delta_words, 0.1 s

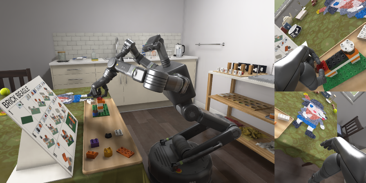R -162 197 1429, 0 100 0, -99 0 -13, 96, tips 15 -12 123, 21 106 124, 4 106 125, -13 107 122, -28 104 102. L -228 308 965, 0 100 1, 98 0 22, 8, tips 18 -30 107, 18 -61 108, 7 -45 63, -10 -43 56, -22 -42 51. Base. Camera 403, 0 27 96, 100 2 0

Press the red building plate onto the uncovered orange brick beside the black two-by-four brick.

R right 0 tipaway 0 L left 1 down 5 tipaway 0 close 8t500490495i502512494m500500500r500500500l500500500 B500500500
